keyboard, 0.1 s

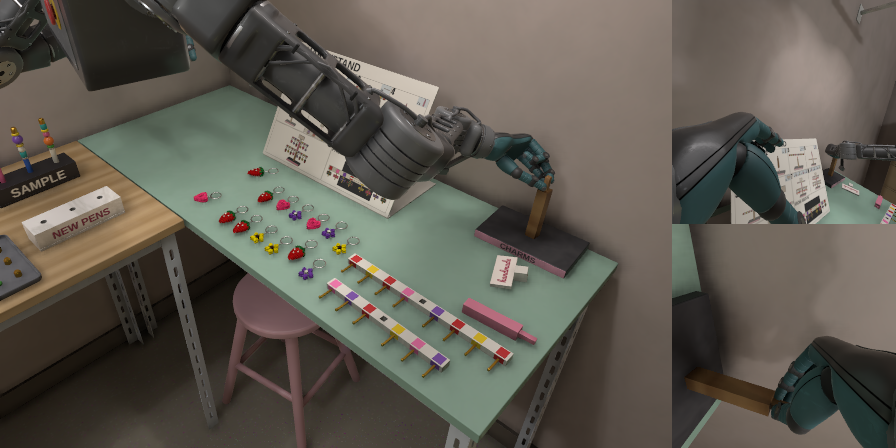R 408 575 881, 69 44 -58, 65 -2 76, 4, tips 16 35 123, 21 55 125, 6 53 125, -10 40 59. L -273 413 1206, 57 52 -63, -82 38 -43, 96, tips 15 12 123, 21 -106 124, 4 -106 125, -13 -107 122. Base. Camera 724, 0 61 79, 100 0 0

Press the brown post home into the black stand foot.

R> x4 thumb 0 -2 1
